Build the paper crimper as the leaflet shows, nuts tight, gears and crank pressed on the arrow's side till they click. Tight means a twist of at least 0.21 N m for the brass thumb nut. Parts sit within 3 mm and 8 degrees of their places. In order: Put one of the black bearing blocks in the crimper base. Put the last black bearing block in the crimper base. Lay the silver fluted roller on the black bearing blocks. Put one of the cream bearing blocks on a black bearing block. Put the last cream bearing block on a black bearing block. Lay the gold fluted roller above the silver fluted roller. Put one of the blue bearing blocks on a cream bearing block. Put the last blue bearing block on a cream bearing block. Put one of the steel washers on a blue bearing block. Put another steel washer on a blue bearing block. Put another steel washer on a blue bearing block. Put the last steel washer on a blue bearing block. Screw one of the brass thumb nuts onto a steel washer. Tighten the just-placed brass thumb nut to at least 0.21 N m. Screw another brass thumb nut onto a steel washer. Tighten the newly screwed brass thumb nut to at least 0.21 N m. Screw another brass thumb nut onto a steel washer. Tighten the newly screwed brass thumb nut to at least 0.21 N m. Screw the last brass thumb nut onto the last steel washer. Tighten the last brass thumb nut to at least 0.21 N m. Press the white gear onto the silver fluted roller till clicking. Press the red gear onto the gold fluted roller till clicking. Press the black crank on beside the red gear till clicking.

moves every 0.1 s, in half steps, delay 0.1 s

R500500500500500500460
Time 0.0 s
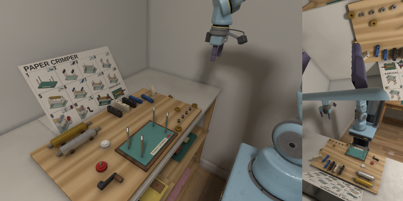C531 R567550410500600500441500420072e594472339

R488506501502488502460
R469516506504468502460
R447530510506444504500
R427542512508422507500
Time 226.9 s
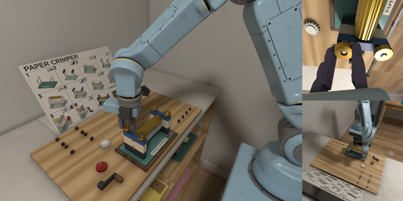C531 R487588345500600500593500464025e551486344

R490500493500612500500
R488500495500612500500
R488500497500612500500
R486500499500614500500
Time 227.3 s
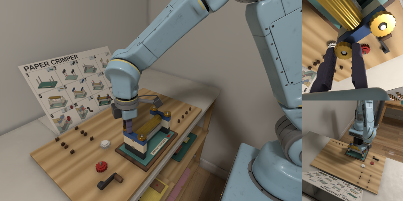C531 R485588343500600501535501406025e549486337

R488500503500616500500
R488500505500618502500
R489500509500620502500e485506465
R491500511500618500500e485508465
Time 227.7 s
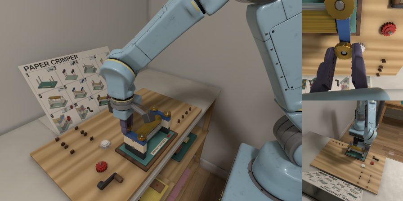C531 R483588343500600500450500413025e546487330

R493500514500618500500e486508469
R495500514500618502500e488506471
R499502514500620502500e488506469
R503502514500618500500
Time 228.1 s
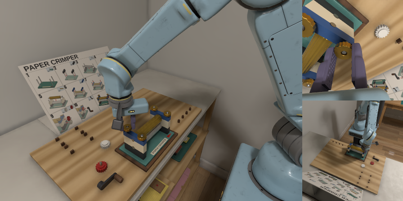C531 R481588345500600500401500484025e543488323

R505502514500618500500
R507502513500620502500
R511502511500618500500
R511502509500620500500
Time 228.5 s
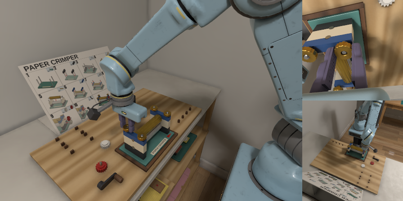C531 R482588348500600500425500566025e541490315

R514502505500618500500
R514502503500614500500
R512500501500592500500
R508502501500566500512
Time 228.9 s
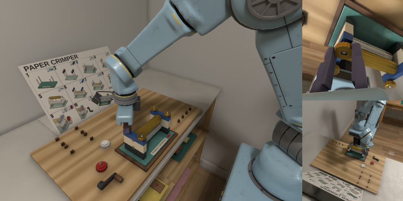C531 R484588349500600500503500600025e539493307

R504500500500534500500
R502500500
hold
R500502500500490500500
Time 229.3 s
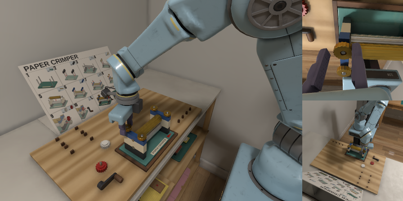C531 R485588349500600500534500594037e538494303

R498502506500466500500
R493500510500438500500
R487500507500410500500
R484500499500390500500
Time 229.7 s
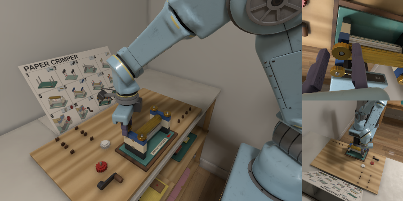C531 R485588350500600500510500600037e538493306

R485500493500382500500
R485498491500380500500
R487500489500382500500
R489500485500382500500
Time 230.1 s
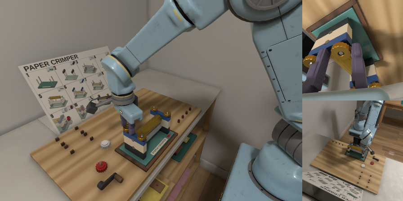C531 R481588349500600500431500573037e540491315

R495498484500380500500
R499500482500382500500
R501502482500382500500
R505500484500382500500
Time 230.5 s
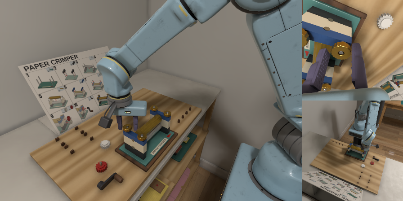C531 R480588345500600500400500492037e542489323

R509498487502382500500
R513500487502382500500
R515500489500382500500
R516500495500380500500
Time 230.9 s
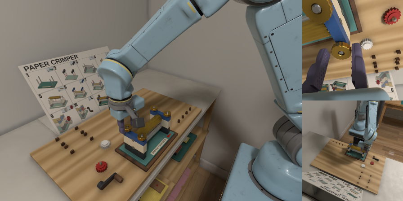C531 R482588342500600501443500418037e545487329

R518500499500386500500
R516500501500386500500
R516500505500386500500
R515500507500386500500
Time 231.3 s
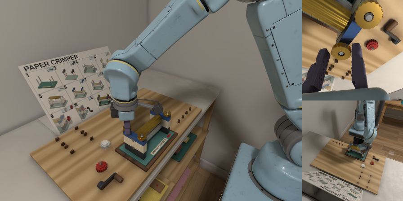C531 R485588342500600500527500404037e549486336

R513500511500388500500
R509500513500388500500
R507500515500390500500
R505500516500392500500
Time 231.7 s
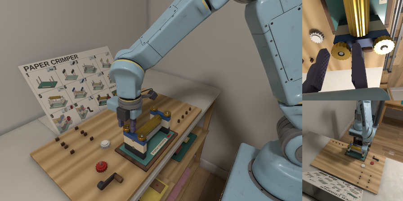C531 R488588344500600500590500457037e551486343

R501500516500392500500
R495500516500392500500
R493500515500392500500
R491502513500392500500e500514532
